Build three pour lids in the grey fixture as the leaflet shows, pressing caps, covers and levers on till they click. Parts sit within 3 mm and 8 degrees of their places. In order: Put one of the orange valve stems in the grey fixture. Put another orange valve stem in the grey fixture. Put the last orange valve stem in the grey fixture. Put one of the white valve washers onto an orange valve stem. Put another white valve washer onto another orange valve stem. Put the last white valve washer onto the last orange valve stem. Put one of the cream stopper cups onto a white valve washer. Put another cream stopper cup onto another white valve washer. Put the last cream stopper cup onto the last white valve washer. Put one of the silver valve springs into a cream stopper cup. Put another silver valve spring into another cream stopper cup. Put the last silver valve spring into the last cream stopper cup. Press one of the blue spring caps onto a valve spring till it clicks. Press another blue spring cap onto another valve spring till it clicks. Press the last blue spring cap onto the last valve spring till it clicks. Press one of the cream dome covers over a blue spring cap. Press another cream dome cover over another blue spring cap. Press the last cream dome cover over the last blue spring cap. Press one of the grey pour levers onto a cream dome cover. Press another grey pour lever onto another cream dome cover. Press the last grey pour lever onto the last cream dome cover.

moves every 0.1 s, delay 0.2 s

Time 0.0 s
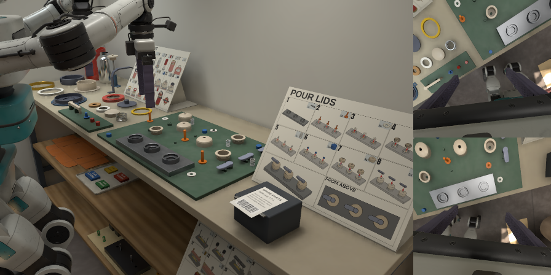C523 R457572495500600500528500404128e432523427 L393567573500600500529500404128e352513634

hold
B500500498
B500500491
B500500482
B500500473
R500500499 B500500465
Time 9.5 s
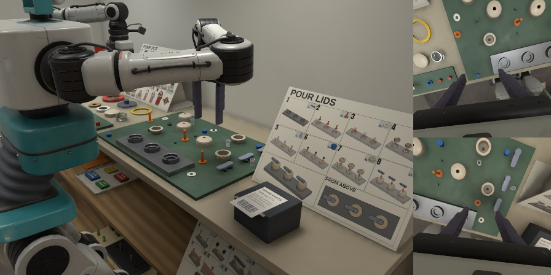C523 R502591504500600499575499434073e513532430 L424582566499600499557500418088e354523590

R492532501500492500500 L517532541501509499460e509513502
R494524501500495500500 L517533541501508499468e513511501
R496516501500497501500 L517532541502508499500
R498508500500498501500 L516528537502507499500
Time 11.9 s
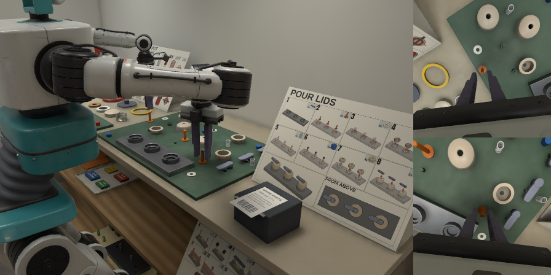C523 R497623505500600500587500450028e512546432 L440613604500600500534500406029e367535591

hold
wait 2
R499499500
R498494500
R496488500
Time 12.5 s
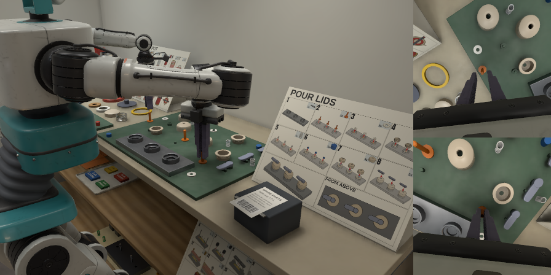C523 R497623505500600500587500450009e512546432 L440613604500600500534500406029e367535591

R487485500
R477484499
R470485498
R466486498
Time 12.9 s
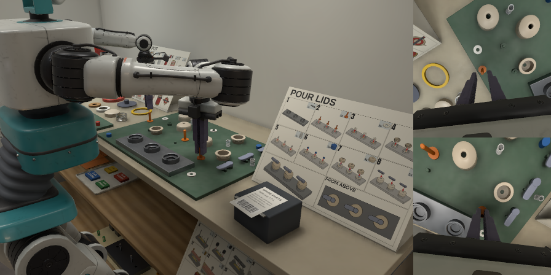C523 R495619505501600500586500450009e512544432 L440613604500600500534500406029e367535591

R467488498
R472490499
R479492499
R486495499
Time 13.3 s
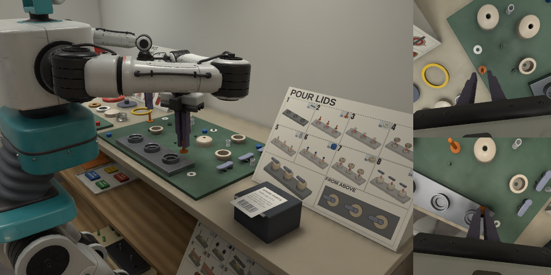C523 R480612504501600501587500450009e512542436 L440613604500600500534500406029e367535591

R493498500
R497499500
hold
hold
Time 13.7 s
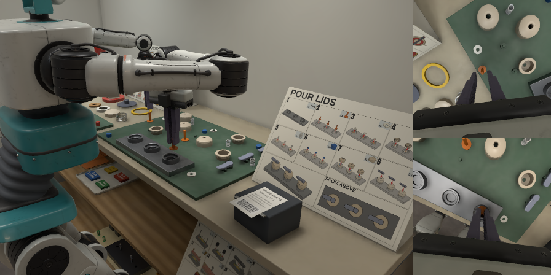C523 R474610504501600500587500450009e511541439 L440613604500600500534500406029e367535591

R497504493 L500506500
R494508487 L500512500
R495512489 L499517499
R498515495 L500519499
